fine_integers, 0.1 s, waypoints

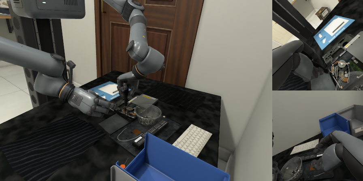R 518 -95 642, 30 82 -49, 94 -35 0, 8, tips 17 29 123, 25 64 125, 6 44 75, -13 40 67. L 485 49 617, -5 -6 -100, 100 -7 -5, 7, tips 16 -34 123, 24 -57 124, 6 -59 124, -14 -43 56. Base. Camera 883 -468 960, -50 74 -44, 81 59 7
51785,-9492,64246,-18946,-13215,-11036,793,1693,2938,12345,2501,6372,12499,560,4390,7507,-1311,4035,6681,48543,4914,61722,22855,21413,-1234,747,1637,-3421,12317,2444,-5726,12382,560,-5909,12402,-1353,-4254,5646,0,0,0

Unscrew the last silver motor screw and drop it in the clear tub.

51800,-9404,64184,-18951,-13216,-11035,783,1640,2928,12355,2474,6323,12484,560,4391,7518,-1319,4039,6633,48224,4947,61649,17008,26087,-1174,0,2179,-6923,10612,2296,-3899,11520,560,-3902,11216,-1340,-4239,5664,0,54,0
